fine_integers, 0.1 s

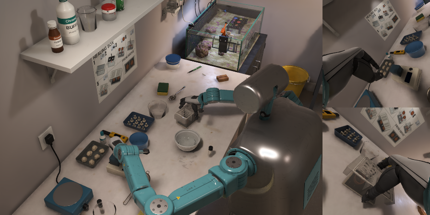R 594 -221 65, 17 -1 -98, 98 -7 17, 96, tips 15 -11 123, 21 103 125, 4 105 125. L 598 328 198, 31 -11 -94, -89 32 -33, 6, tips 15 -32 124, 15 -62 125, 6 -43 74. Base. Camera -202 1004 1288, 49 -60 -63, -79 -62 -2
59355,-22116,6502,22043,20473,1790,9600,1484,-1062,12350,2100,10313,12511,365,10460,12478,59826,32761,19758,-16736,23940,-4091,565,1479,-3196,12420,1535,-6180,12523,634,-4343,7380,0,0,0

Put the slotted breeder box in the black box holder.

59357,-22121,6516,22045,20473,1791,7891,1484,338,12450,2100,9313,12511,365,9260,12478,59827,32761,19755,-16736,23939,-4090,507,1480,-3273,12398,1515,-6148,12513,671,-4307,7387,1,-19,0
